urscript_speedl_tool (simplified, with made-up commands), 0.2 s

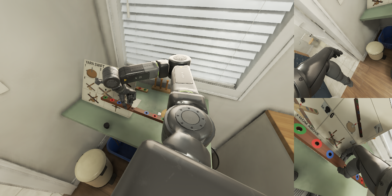R -100 458 418, 10 95 -31, 37 25 90, 24, tips 16 26 124, 24 65 125, 7 65 126, -10 43 56, -22 42 51. L -486 345 -164, 0 100 0, 61 0 -80, 96, tips 15 12 123, 21 -106 124, 4 -106 125, -13 -107 122, -28 -104 102. Base. Head -62 43. Camera 1400, 2 69 73, 100 -3 0

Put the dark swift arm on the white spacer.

right: speedl(in_tool([-0.225, 0.040, -0.009, 0.12, 0.02, -0.02]), a=5)
right: rq_move(231)
right: set_thumb([0.000, 0.000, 0.000])
right: set_index([0.000, 0.000, 0.000])
right: set_middle([0.000, 0.000, 0.000])
right: set_ring([0.000, 0.000, 0.000])
right: set_little([0.000, 0.000, 0.000])
left: speedl(in_tool([0.002, 0.001, -0.001, 0.00, -0.01, 0.00]), a=5)
left: rq_move(0)
left: set_thumb([0.000, 0.000, 0.000])
left: set_index([0.000, 0.000, 0.000])
left: set_middle([0.000, 0.000, 0.000])
left: set_ring([0.000, 0.000, 0.000])
left: set_little([0.000, 0.000, 0.000])
set_base([0.000, 0.000, 0.00])
set_head([0.00, 0.00])
